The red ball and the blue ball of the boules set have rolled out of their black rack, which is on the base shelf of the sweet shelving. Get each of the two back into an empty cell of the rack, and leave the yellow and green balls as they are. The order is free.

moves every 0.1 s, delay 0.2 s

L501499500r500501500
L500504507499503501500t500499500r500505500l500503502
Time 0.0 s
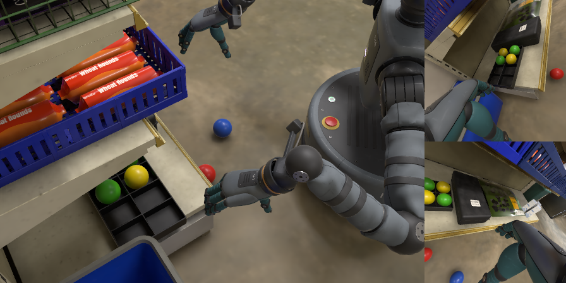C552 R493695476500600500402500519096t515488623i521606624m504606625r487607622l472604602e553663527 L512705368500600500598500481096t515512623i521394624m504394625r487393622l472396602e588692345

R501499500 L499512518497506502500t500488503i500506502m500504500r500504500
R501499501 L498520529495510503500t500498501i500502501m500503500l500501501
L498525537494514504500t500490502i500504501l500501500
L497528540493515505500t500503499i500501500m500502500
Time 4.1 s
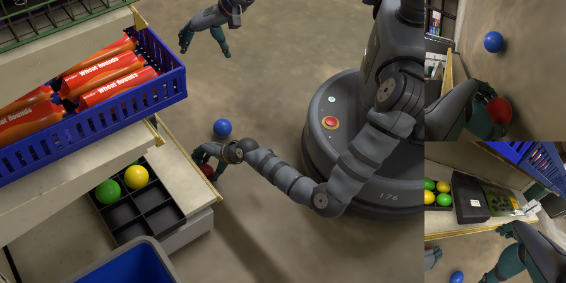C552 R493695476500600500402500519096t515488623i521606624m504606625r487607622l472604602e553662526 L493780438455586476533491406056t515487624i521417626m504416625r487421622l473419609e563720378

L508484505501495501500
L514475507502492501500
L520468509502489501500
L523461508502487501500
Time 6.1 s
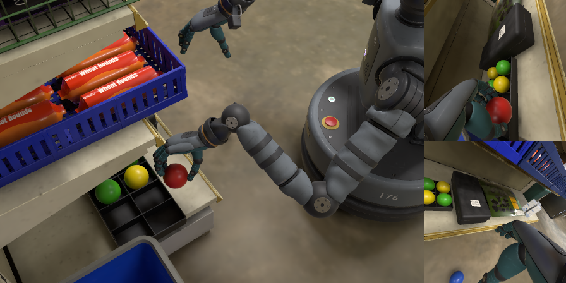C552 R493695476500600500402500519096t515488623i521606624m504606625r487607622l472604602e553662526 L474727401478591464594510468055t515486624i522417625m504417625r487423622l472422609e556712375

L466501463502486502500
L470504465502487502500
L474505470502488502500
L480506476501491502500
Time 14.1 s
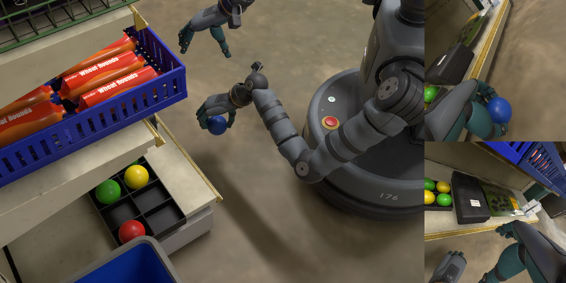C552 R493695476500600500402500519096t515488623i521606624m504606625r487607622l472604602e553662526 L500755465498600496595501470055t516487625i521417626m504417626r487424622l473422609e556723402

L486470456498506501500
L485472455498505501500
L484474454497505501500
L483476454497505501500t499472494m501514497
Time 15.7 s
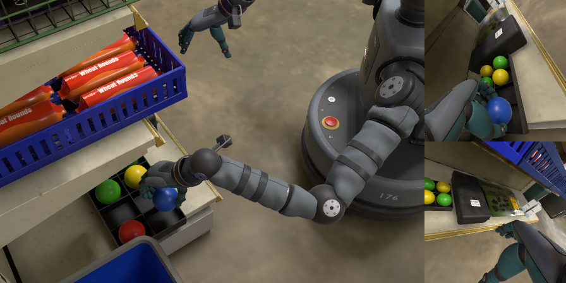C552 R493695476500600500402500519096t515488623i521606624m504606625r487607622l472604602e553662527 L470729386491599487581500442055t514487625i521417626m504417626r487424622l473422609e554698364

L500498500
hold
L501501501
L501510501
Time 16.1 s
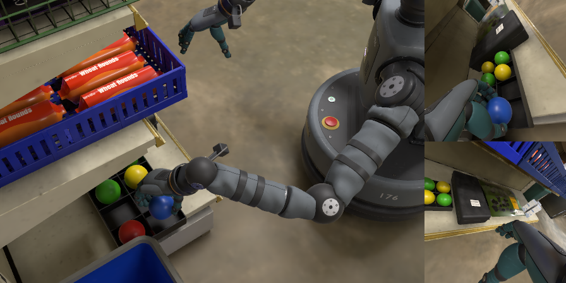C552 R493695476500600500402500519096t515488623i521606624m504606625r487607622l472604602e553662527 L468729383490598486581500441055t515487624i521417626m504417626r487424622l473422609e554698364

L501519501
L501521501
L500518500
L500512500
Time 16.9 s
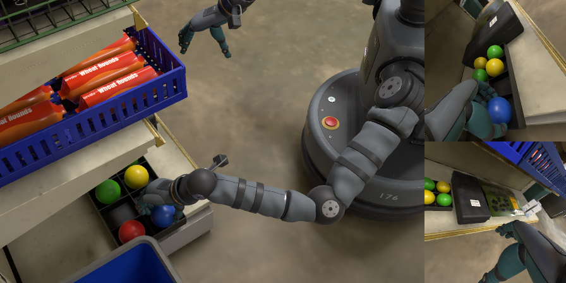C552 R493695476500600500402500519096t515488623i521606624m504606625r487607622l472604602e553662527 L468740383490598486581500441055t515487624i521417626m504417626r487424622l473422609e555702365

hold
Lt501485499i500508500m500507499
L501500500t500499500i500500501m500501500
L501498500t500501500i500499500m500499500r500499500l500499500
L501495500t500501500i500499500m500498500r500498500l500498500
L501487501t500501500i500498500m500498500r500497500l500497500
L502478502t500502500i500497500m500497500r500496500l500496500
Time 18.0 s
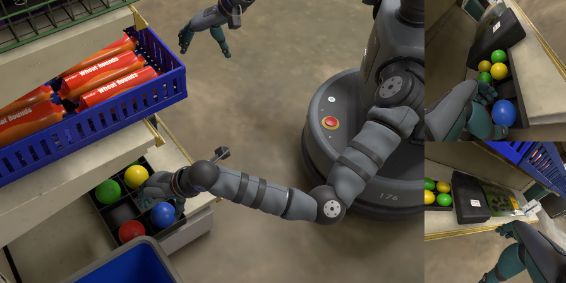C552 R493695476500600500402500519096t515488623i521606624m504606625r487607622l472604602e553662526 L470731384490598486581500441066t515493625i521412626m504412626r487417622l473415609e555699363

L529481519i500497500
L523490515l500497499
L513496509l499498499
hold
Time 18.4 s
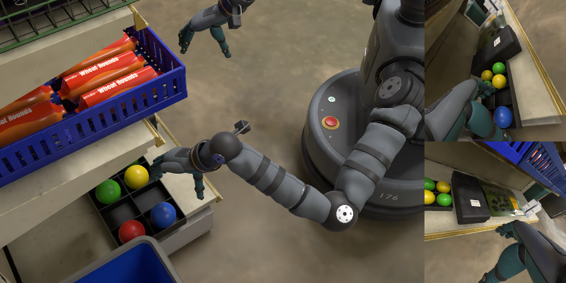C552 R493695476500600500402500519096t515488623i521606624m504606625r487607622l472604602e553662527 L481719391489598486581500441096t515508624i521397625m503398625r487398621l473401605e560696358

hold
hold
L500499500500501500500
hold
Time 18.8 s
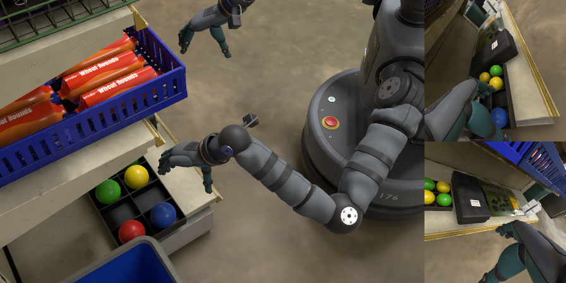C552 R493695476500600500402500519096t515488623i521606624m504606625r487607622l472604602e553662527 L484718393490598486581500441095t515508624i521398625m503398625r487398621l472402605e561696357

L501499500500500500500
hold
hold
hold
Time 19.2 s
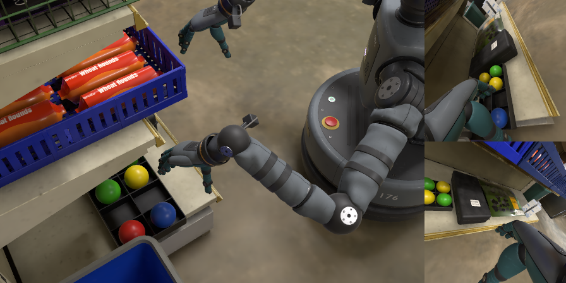C552 R493695476500600500402500519096t515488623i521606624m504606625r487607622l472604602e553662527 L484718393490598486581500441096t515508624i521398625m503398625r487398621l472402605e561696357

hold
hold
hold
hold
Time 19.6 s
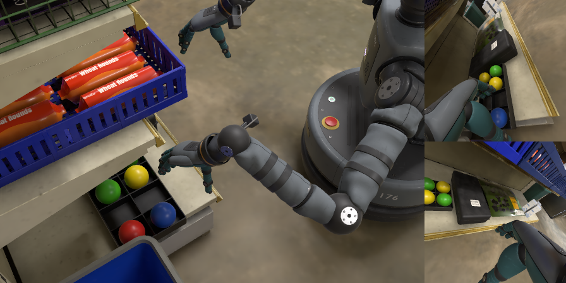C552 R493695476500600500402500519096t515488623i521606624m504606625r487607622l472604602e553662526 L484718393490598486581500441096t515508624i521398625m503398625r487398621l472402605e561696357

hold
hold
hold
hold
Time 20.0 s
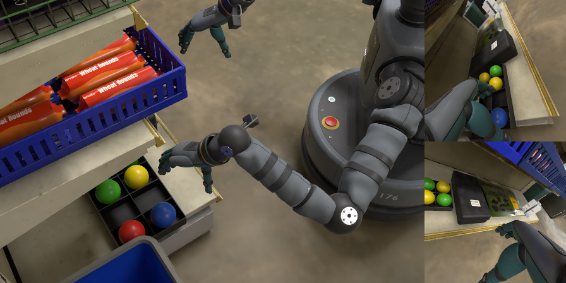C552 R493695476500600500402500519096t515488623i521606624m504606625r487607622l472604602e553662527 L484718393490598486581500441096t515508624i521398625m503398625r487398621l472402605e561696357

done
